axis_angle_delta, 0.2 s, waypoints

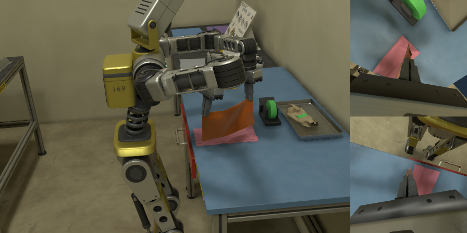R 246 -108 1043, -19 -4 -98, -48 88 6, 2. L 442 0 1043, 4 -8 -100, 48 -87 9, 2. Base. Camera 67 -1479 1713, 4 90 -44, 100 -7 -6

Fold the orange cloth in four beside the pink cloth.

right position: -0.4 3.1 -0.1; rotation: 0.52 0.15 -0.84 6.5; gripper: 0.0
left position: 0.3 1.2 -0.1; rotation: 0.32 -0.18 -0.93 5.4; gripper: 0.0
base: 0.0 0.0 0.0
